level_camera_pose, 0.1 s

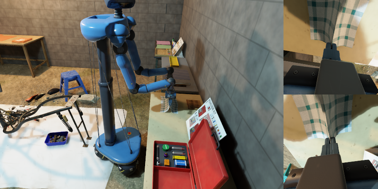R 282 888 1332, 7 100 0, 99 -7 -11, 2. L 308 888 1580, 7 100 -2, -99 7 11, 2. Base. Camera 980, 1 51 86, 100 -2 0
R571722583507600500599493489002 L577722645507600498401507511002 B500500500

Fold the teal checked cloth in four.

R574712583511599499599488489000 L580712645511599498401512511000
